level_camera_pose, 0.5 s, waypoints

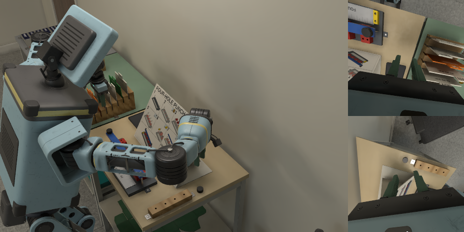R 57 1092 1164, -1 100 0, -48 0 -88, 40. L -401 1099 1601, 1 100 0, -52 0 86, 30. Base. Camera 1280, -2 60 80, 100 4 0
R514773541499600500452500412040 L400775650501600500448500586030 B500500500

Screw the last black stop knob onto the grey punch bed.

R515815541500600500452500412040
